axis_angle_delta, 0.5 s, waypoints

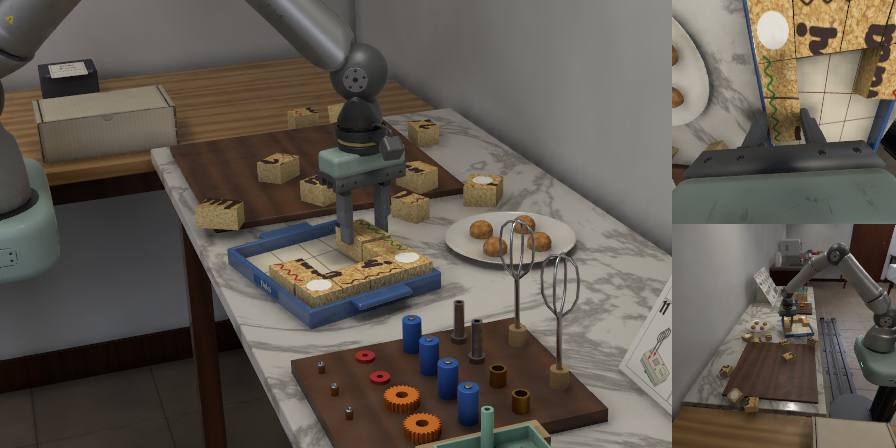R 543 -239 846, 0 0 -100, -97 -23 0, 45. Base. Camera 112 -1574 1441, 26 89 -38, 95 -30 -5

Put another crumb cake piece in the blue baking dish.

position: 0.1 0.0 -0.4; gripper: 6.0
base: 0.0 0.0 0.0
